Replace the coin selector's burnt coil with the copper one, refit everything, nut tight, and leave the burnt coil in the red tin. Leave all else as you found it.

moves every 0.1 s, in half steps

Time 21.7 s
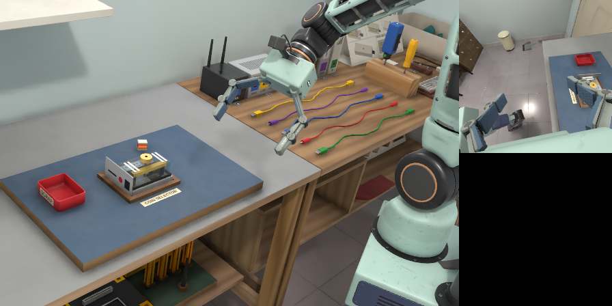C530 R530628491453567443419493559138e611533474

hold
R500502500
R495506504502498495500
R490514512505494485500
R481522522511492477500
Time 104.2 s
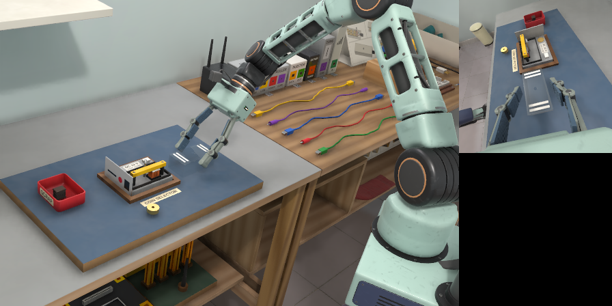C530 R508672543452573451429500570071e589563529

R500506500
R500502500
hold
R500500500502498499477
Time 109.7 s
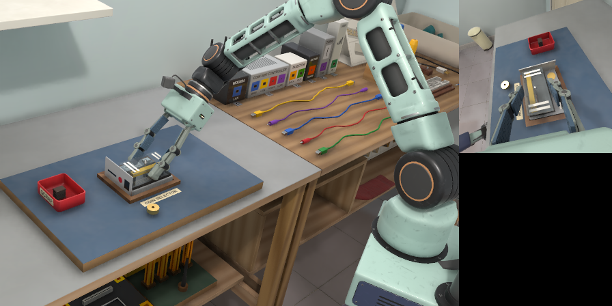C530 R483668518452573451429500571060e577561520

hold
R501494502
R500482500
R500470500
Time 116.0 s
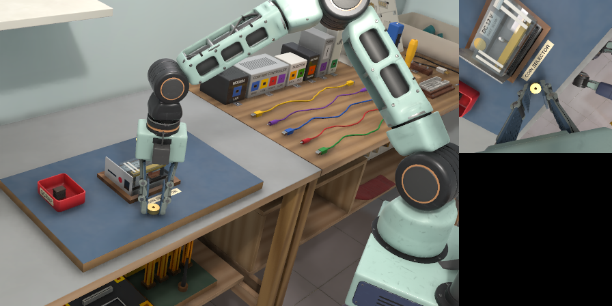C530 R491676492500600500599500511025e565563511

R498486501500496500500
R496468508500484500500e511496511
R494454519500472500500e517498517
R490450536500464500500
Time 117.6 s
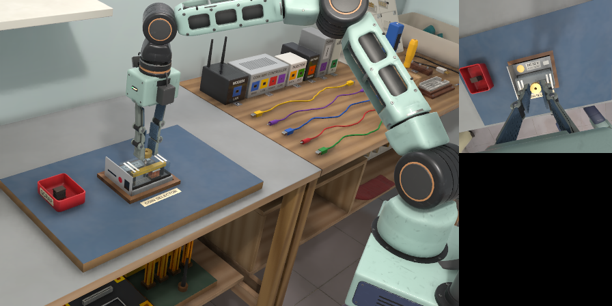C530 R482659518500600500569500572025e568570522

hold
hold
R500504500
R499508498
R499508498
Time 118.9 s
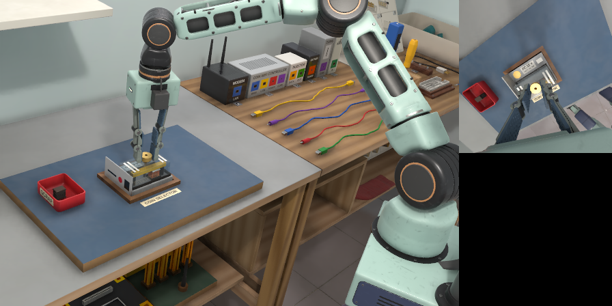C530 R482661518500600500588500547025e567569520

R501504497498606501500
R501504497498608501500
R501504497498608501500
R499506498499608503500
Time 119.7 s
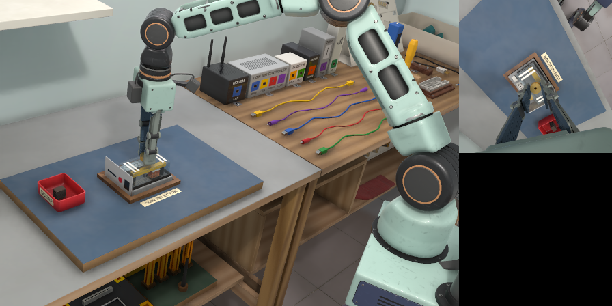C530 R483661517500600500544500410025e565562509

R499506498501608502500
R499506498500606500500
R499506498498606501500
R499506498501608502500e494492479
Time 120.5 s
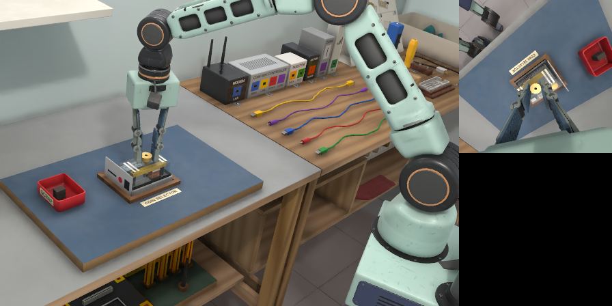C530 R482661517501600500405501469025e561558498

R498506501499606503500
R498506501499608503500
R498506501500608504500
R500506500501608504500
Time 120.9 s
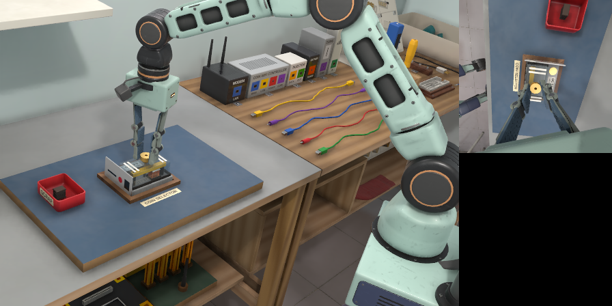C530 R482661517500600500412501547025e559558492

R500506500501606502500e494498479
R498508501501608502500
R500508500501608502500
R500508500503608501500
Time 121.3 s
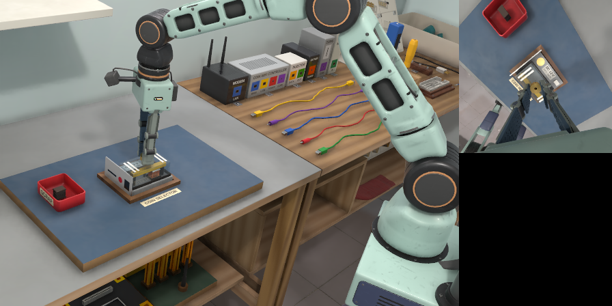C530 R482661517500600499472501596025e557558488

R500508500503602501500
R500508500503564501500
R500506500502524499500
hold
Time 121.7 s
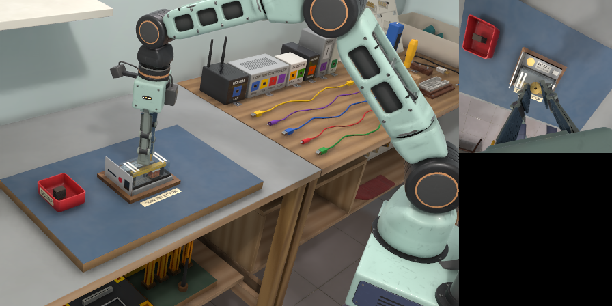C530 R482661517500600499511501599025e556558484

R499506498502500499500
R499508498502500499511
R499508498502506499500
R499504498502502499500
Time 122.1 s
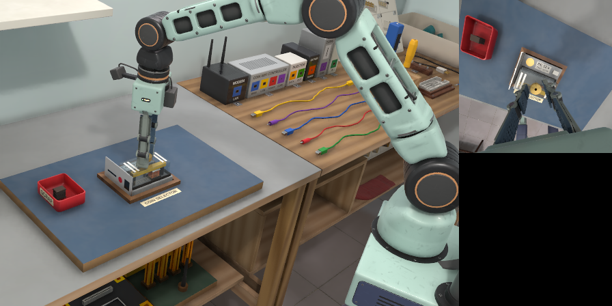C530 R482662517500600500513500599036e556558484

R500498500500460500500
R500496500500416500500e512496526
R501496502502394499500
R502496499502390499500
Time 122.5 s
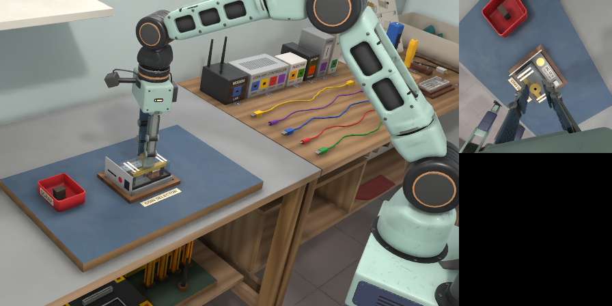C530 R482662517500600500453500588036e558558488

R501498497499390498500
R500498500499390498500
R501498502500392500500
R502498499500390500500
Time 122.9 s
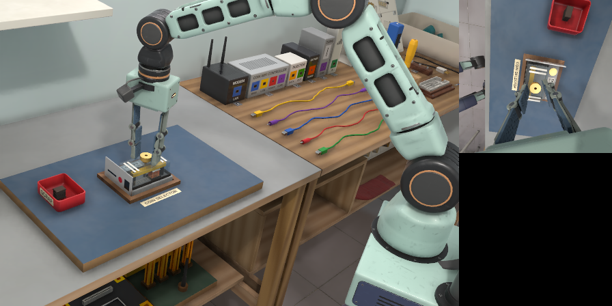C530 R482661517500600500403500524036e560557492

R502498499500390500500
R500500500501390497500e509504531
R501500502501392497500
R501502502500392500500
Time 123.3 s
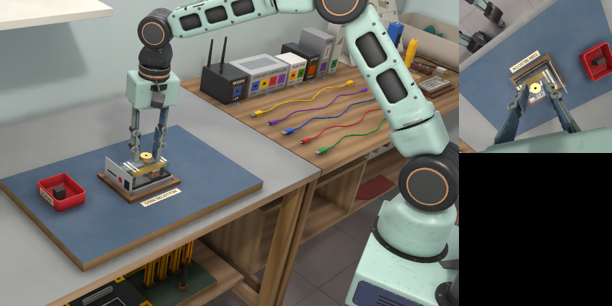C530 R482661517500600501417500444036e562558499

R503502501500392500500
R502500499500390500500
R500500500499390498500
R501500502501390497500
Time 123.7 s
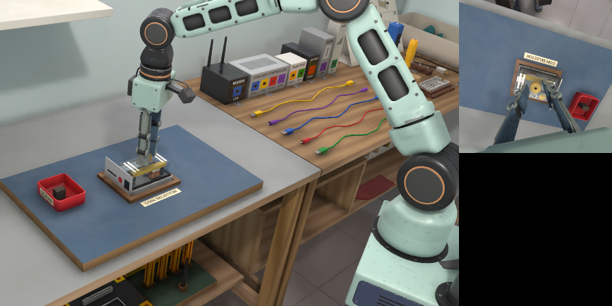C530 R483661517500600500485500401036e564559504

R500500500502390499500e508512531
R500500500500390500500
R499500503500392500500
R498502501500392500500
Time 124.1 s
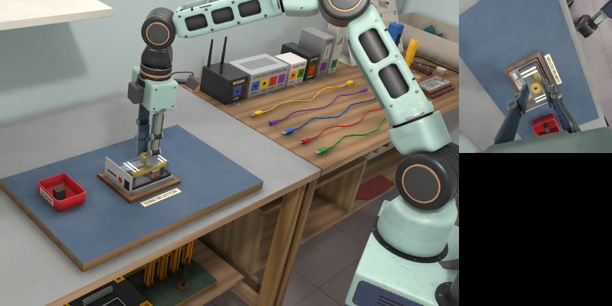C530 R483661518499600500563500423036e566562511

R500502500502390499500
R500500500502390499500
R500500500501392497500e505522530
R498500501502390499500
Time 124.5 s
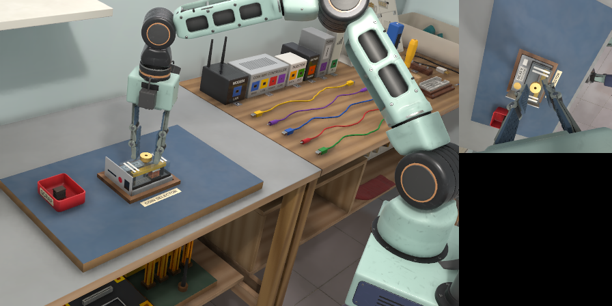C530 R483661518500600500600500495036e567566516

R498500501500390500500
R499500498500390500500
R500500500502392499500
R500500500502392499500
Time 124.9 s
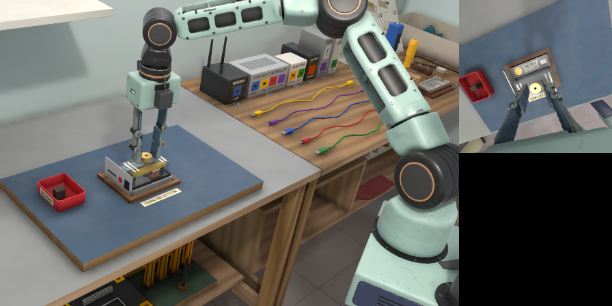C530 R482661518500600500571500570036e568570522

R499500498499392498500e502528527
R500502500499398498464
R500502500500440500500
R499500498500494500500
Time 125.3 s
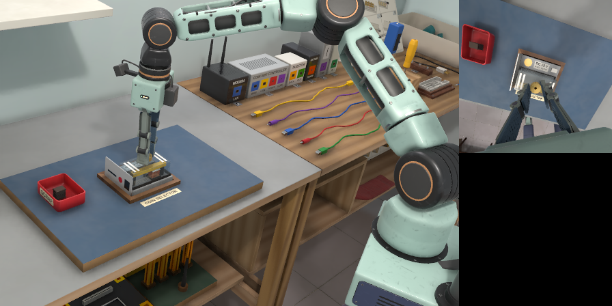C530 R482661518500600500523500597026e568574526

R500500500500550500500
R500500500500590500500
R500500500500606500500e499480481
R500500500498610501500
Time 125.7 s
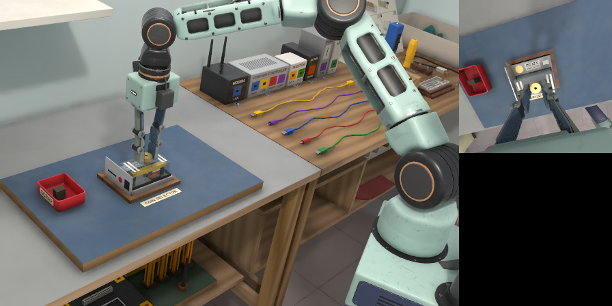C530 R483661518500600500577500563025e568571523

R501500502499608503500
R500500500501608502500
R500500500500608500500
R500500500499608503500
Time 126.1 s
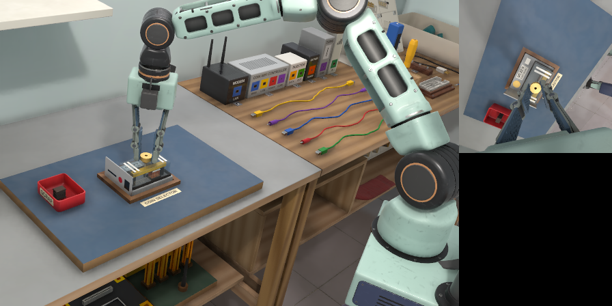C530 R483661518501600500599499486025e567566517

R500500500499608503500e500484478
R500500500501608502500
R500500500501608502500
R500500500501606502500
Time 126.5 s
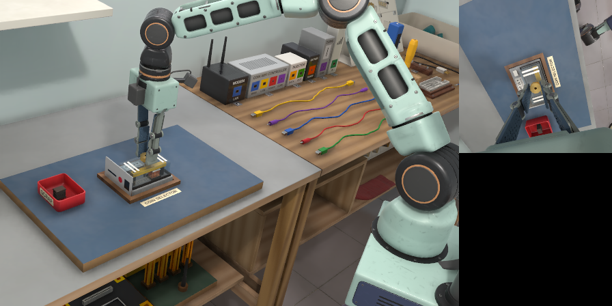C530 R483661517500600500557500418025e566563511

R500500500501608502500
R500502500501608502500
R500502500501608502500
R500502500501608502500e496490478
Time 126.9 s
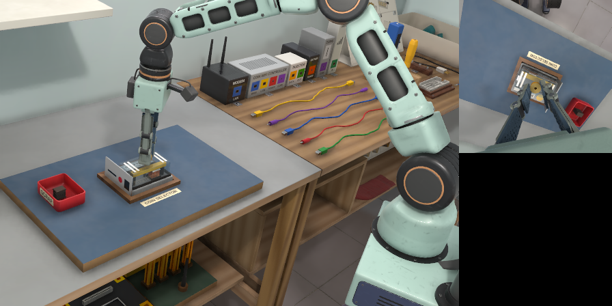C530 R483661517500600500480500402025e564560505

R499502498501608502500
R499502498501608502500
R499502498500608500500
R500502500500606500500
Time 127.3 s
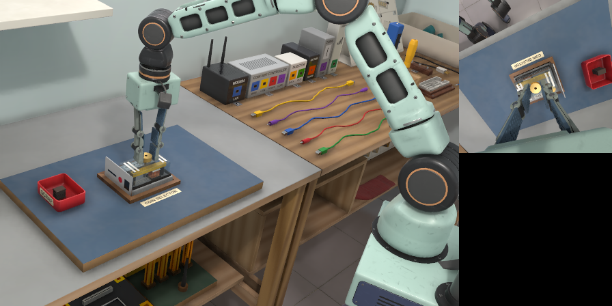C530 R482661517500600500414500448025e562559500

R500502500501608502500
R500502500501608502500
R500502500501608502500
R498502501499606503500e493498481
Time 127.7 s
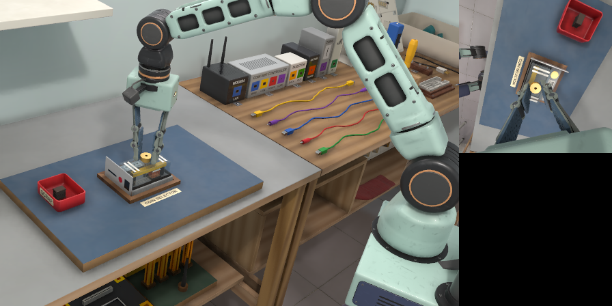C530 R482661517500600500404500527025e560558493

R498502501499606503500
R498502501501608502500
R498502501501608502500
R498502501501610502500
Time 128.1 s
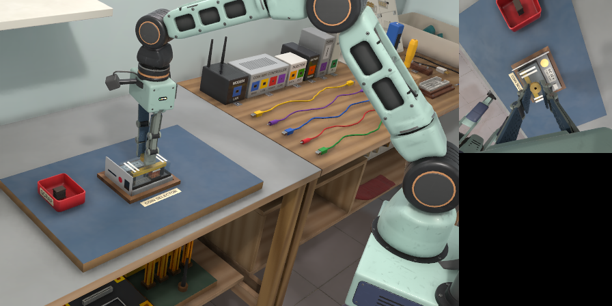C530 R482661517501600499454501589025e558558489

R500502500501608502500
R500502500501600502500e495498481
R500502500503562501500
hold
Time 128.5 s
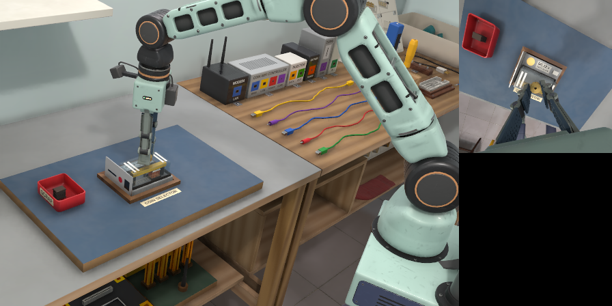C530 R482661517500600500511500599025e556558484

hold
hold
R498502501500506500510
R498502501500502500500
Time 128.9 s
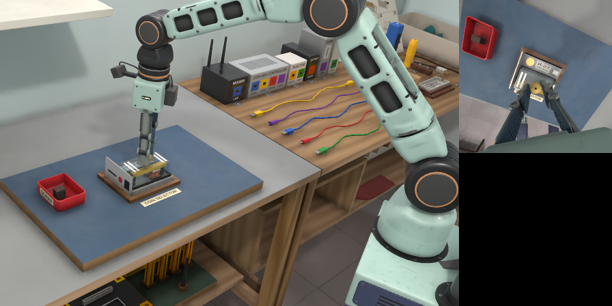C530 R482662517500600499514501599033e556558484

R500500500503460501500
R502498499502414499500
R500496500502394499500
R500498500500392500500
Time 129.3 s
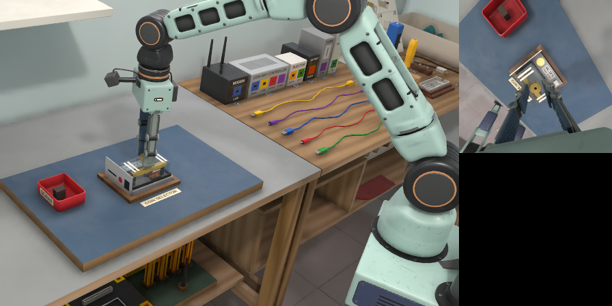C530 R482661517500600500453500588035e557557487

R502500499500390500500
R500500500502390499500e511502530
R500500500501390497500
R502500499499390498500
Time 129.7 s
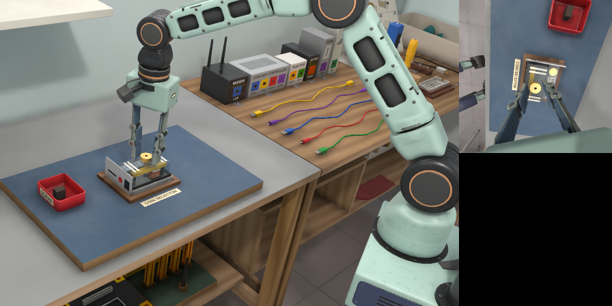C530 R482661517500600501403500524035e560558493

R500500500500392500500
R500500500500390500500
R502500499499390498500
R503500501499390498500
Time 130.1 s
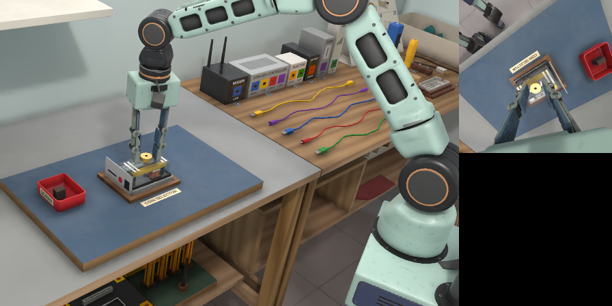C530 R483661517500600500417500444035e562558498

R501500502500390500500
R501502502502392499500e509506531
R500502500502392499500
R500500500499390498500
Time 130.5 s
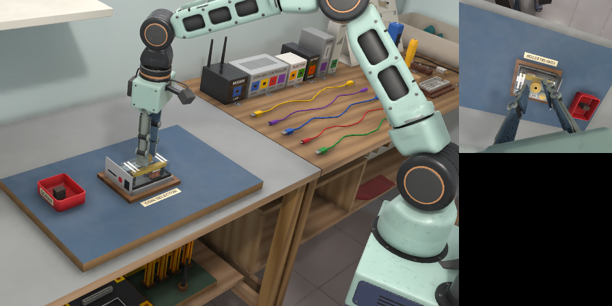C530 R483661517500600500485500401035e564559504

R500500500499390498500
R499500503500390500500
R500500500500390500500
R500500500502390499500e508516531
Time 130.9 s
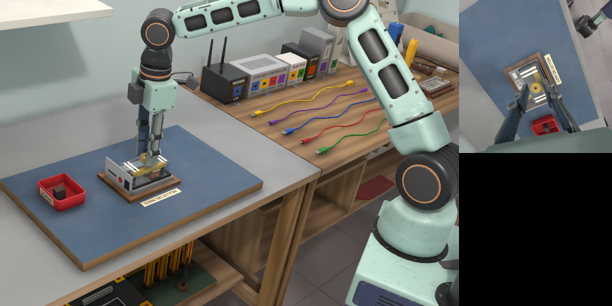C530 R483661517500600500563500423035e565562510

R498500501502392499500
R499500503500390500500
R500500500500390500500
R500500500502390499500
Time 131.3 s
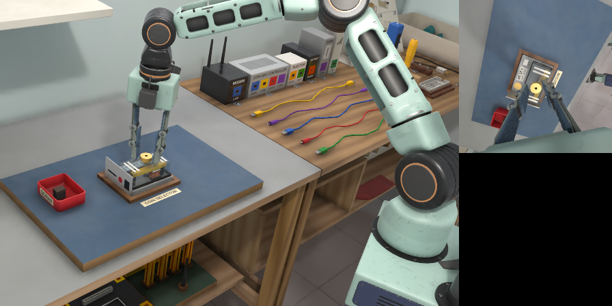C530 R483661518500600500600500495035e567566517

R499500498502390499500
R499502498500390500500e503524531
R500502500500392500500
R500500500502390499500
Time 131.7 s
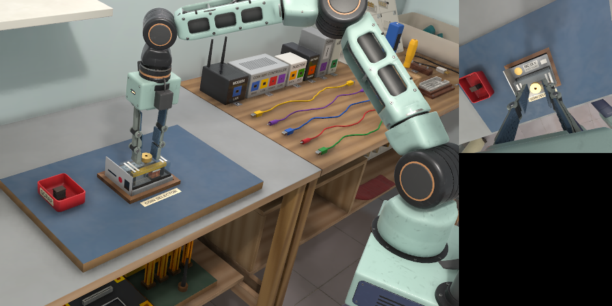C530 R482661518499600500571500570035e568570523

R499500498502390499500
R500500500501398497465e500526523
R500500500500442500500
R498500501500496500500
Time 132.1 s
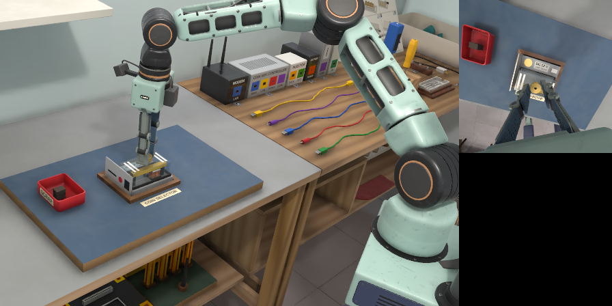C530 R482661518500600500523500597026e568574527

R500500500500550500500
R500500500498590501500
R500500500498604501500
R500502500498608501500
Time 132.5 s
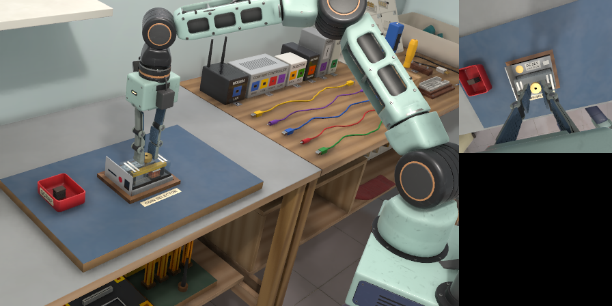C530 R483661518500600500577500563025e568571523

R500502500498610501500e498482477
R500502500498608501500
R500502500499606503500
R500502500499608503500
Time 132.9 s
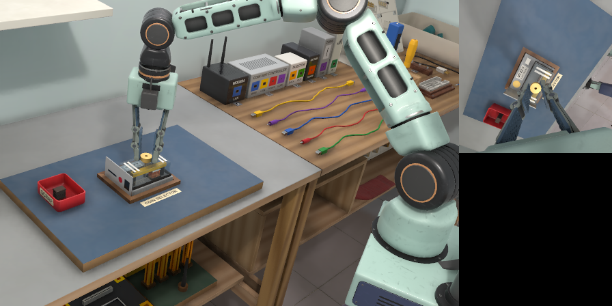C530 R483661518501600500599499487025e567567517

R500502500499608503500e500482478
R500502500501608502500
R500502500501608502500
R500502500501608502500
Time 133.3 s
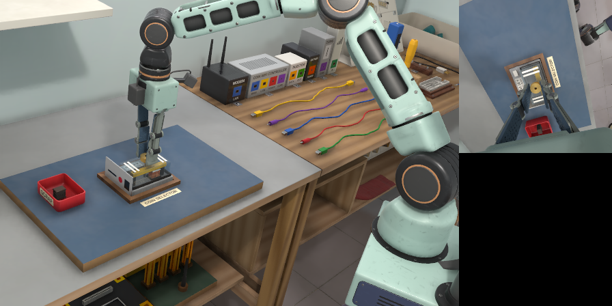C530 R483661517501600499558499418025e565563511

R500502500501608502500
R499502498501610502500
R499502498501606502500e497488475
R499502498503606501500
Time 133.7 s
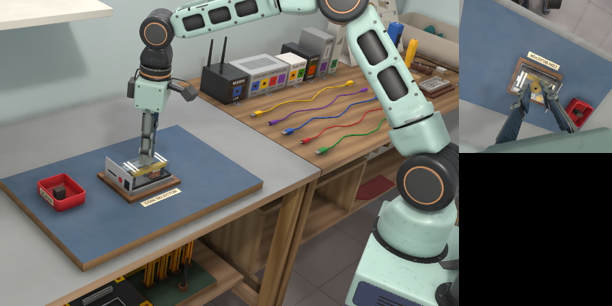C530 R483661517500600499480499402025e564560506

R497502499503610501500
R498502501501608502500
R500502500501608502500
R500502500501606502500
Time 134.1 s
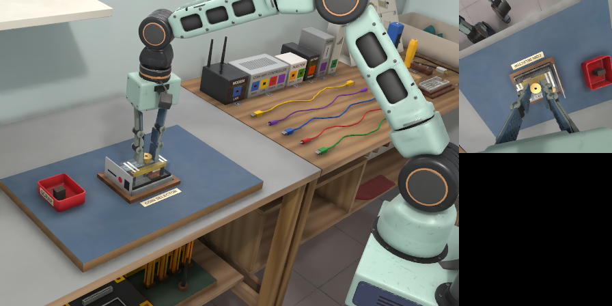C530 R483661517500600500415500448025e562558499

R500502500500610500500e492496479
R498502501500608500500
R498502501501608502500
R498502501501608502500
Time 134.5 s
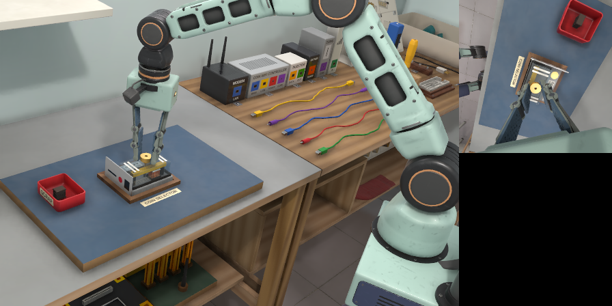C530 R482661517500600500404500527025e560558494

R498502501501608502500
R500502500501608502500
R500502500501608502500
R500502500501608502500
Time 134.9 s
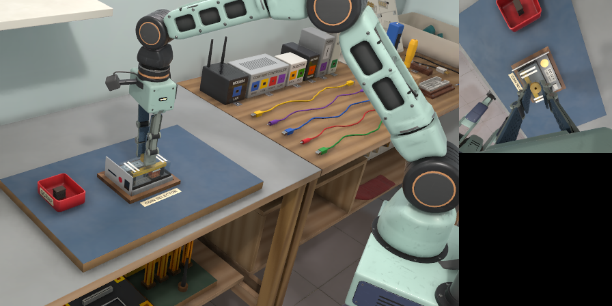C530 R482661517500600500454500589025e558558488

R500504500501608502500e493502481
R500504500501600502500
R500504500500564500500
hold
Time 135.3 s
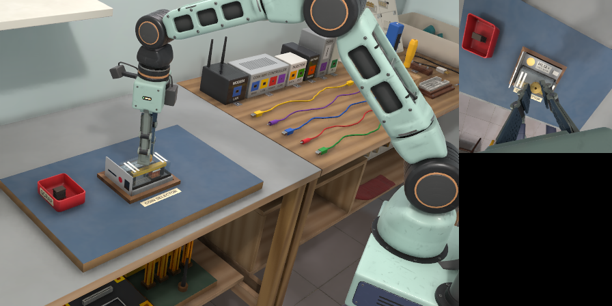C530 R482661517500600499511500599025e556558485

hold
hold
R500502500501504502510
R500502500501502502500
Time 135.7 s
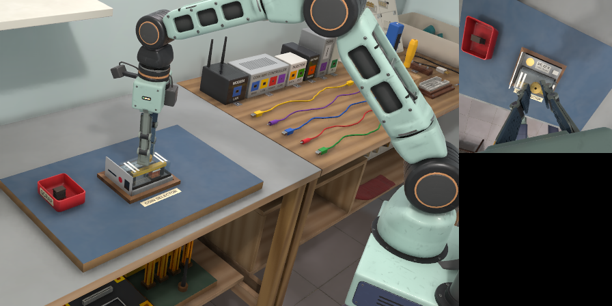C530 R482662517500600499513501599031e556558484

R500500500502462499500
R499498498502414499500
R499498498500392500500
R500498500500390500500
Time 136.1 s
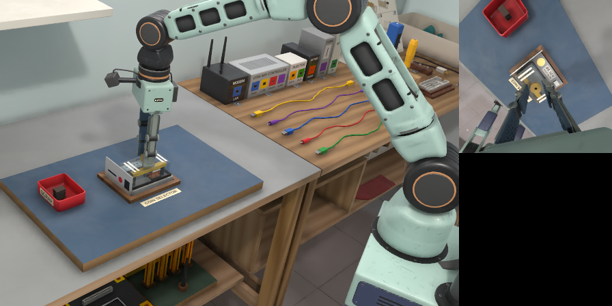C530 R482661517500600500453500588035e558558487

R500500500502392499500
R502500499501390497500
R502500499499390498500
R501500502499388498500e511502534
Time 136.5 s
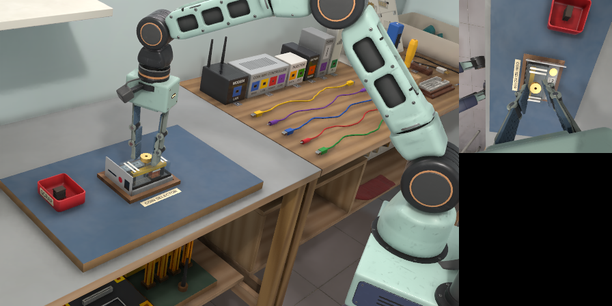C530 R482661517500600500403500524035e560558492

R500500500500390500500
R500500500500390500500
R502502499500392500500
R503502501499392498500
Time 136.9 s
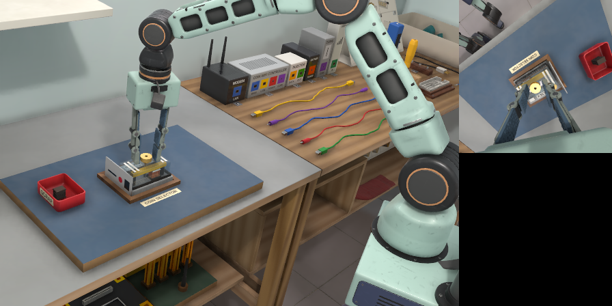C530 R483661517499600500416500445035e562558498

R501500502501390497500
R500500500502388499500
R500500500500390500500e512508532
R501500502500390500500
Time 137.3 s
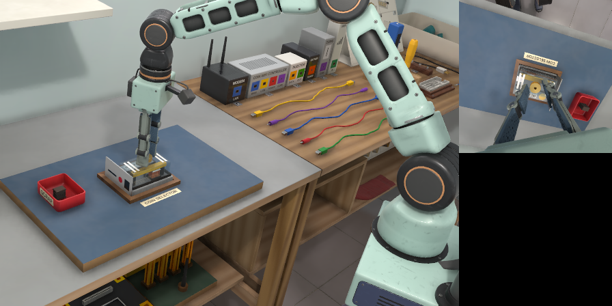C530 R483661517500600500475500403035e564560504

R501500502499392498500
R500500500501390497500
R498500501502390499500
R500502500500390500500e508516533
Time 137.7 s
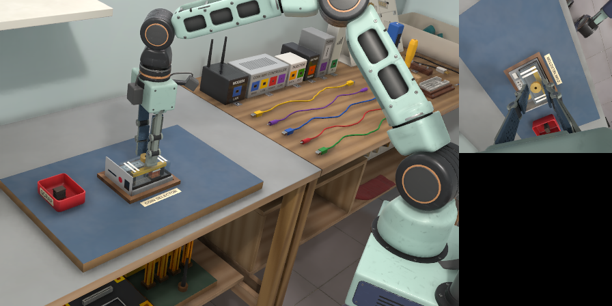C530 R483661517500600500563500422035e565562510

R500500500500390500500
R498500501500388500500
R500500500502390499500
R500502500502390499500
